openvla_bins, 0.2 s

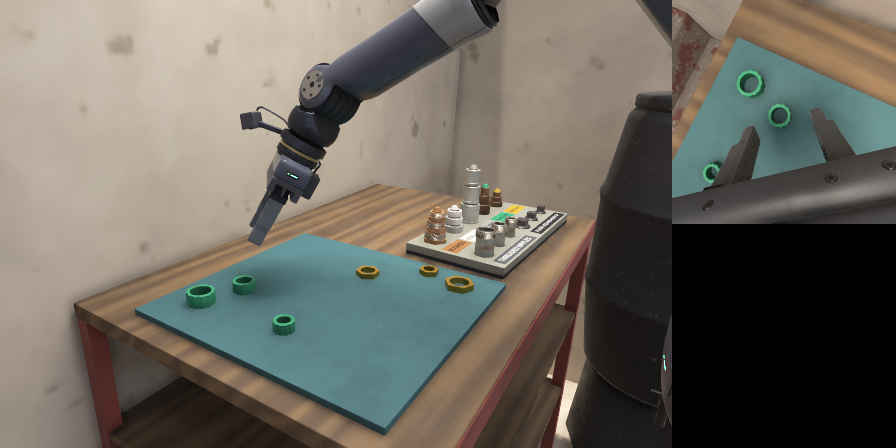R -118 7 729, -49 84 22, -13 -32 94, 56. Base. Camera 1168, 0 -95 -32

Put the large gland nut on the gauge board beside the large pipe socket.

99 144 112 127 114 124 129 128 128 128
